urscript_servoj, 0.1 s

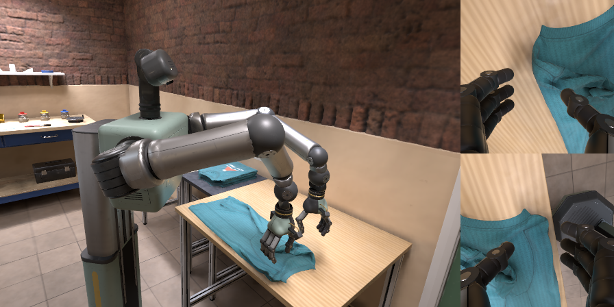R joints 111 0 -126 95 -53 18 -33, 494 17 126, -1 -1 -100, -80 -61 1, 59, tips 0 -39 145, 23 38 147, 0 38 147, -23 38 147. L joints 101 20 -121 74 -68 15 158, 629 180 129, 2 3 -100, -97 -24 -2, 60, tips 0 40 145, 23 -38 147, 0 -38 147, -23 -38 147. Torso joints 790. Base. Camera 406 -832 737, -11 95 -30, 99 12 4
servoj([1.9292, -0.0007, -2.2060, 1.6582, -0.9173, 0.3084, -0.5789]) # right
rq_move(135) # right
set_thumb([0.000, -0.039, 0.145]) # right
set_index([0.023, 0.038, 0.147]) # right
set_middle([0.000, 0.038, 0.147]) # right
set_ring([-0.023, 0.038, 0.147]) # right
servoj([1.7664, 0.3565, -2.1043, 1.2933, -1.1832, 0.2665, 2.7534]) # left
rq_move(134) # left
set_thumb([0.000, 0.040, 0.145]) # left
set_index([0.023, -0.038, 0.147]) # left
set_middle([0.000, -0.038, 0.147]) # left
set_ring([-0.023, -0.038, 0.147]) # left
set_torso([0.790])
set_base([0.000, 0.000, 0.0000])

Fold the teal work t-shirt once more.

servoj([1.9296, -0.0340, -2.2144, 1.6395, -0.8964, 0.3155, -0.6623]) # right
rq_move(134) # right
servoj([1.7322, 0.3533, -2.0660, 1.2334, -1.2090, 0.2657, 2.7929]) # left
rq_move(133) # left
set_thumb([0.000, 0.039, 0.145]) # left
set_base([0.000, 0.000, 0.0001])
